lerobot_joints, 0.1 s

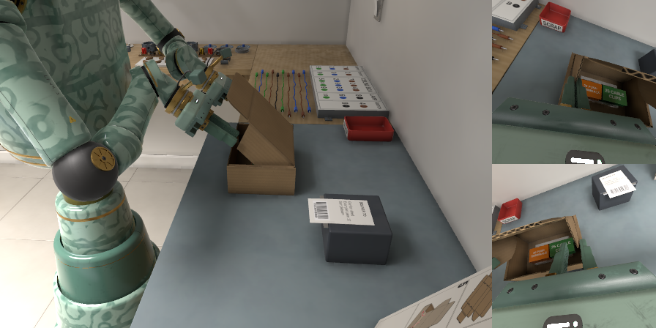R joints 37 21 -82 123 25 -121 124, 393 -39 143, 81 1 -59, -2 -100 -5, 23. L joints 23 43 -65 129 13 -96 107, 413 170 126, 81 2 -59, 6 -100 5, 2. Torso joints 438. Base. Camera 506 -801 518, -9 86 -50, 100 10 -2
{"right_j1.pos": 36.8, "right_j2.pos": 21.0, "right_j3.pos": -81.6, "right_j4.pos": 122.6, "right_j5.pos": 24.8, "right_j6.pos": -121.4, "right_j7.pos": 124.1, "right_grip.pos": 21, "left_j1.pos": 23.2, "left_j2.pos": 42.8, "left_j3.pos": -64.5, "left_j4.pos": 129.4, "left_j5.pos": 13.1, "left_j6.pos": -95.9, "left_j7.pos": 107.3, "left_grip.pos": 2, "t1.pos": 438.3, "forward.pos": 0.0, "left.pos": 0.0, "turn_left.pos": 0.0}

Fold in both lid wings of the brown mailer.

{"right_j1.pos": 37.9, "right_j2.pos": 29.6, "right_j3.pos": -76.3, "right_j4.pos": 131.0, "right_j5.pos": 34.2, "right_j6.pos": -112.2, "right_j7.pos": 124.7, "right_grip.pos": 27, "left_j1.pos": 23.3, "left_j2.pos": 42.6, "left_j3.pos": -64.5, "left_j4.pos": 129.1, "left_j5.pos": 13.2, "left_j6.pos": -95.8, "left_j7.pos": 107.3, "left_grip.pos": 0, "t1.pos": 438.7, "forward.pos": 0.0, "left.pos": 0.1, "turn_left.pos": 0.0}
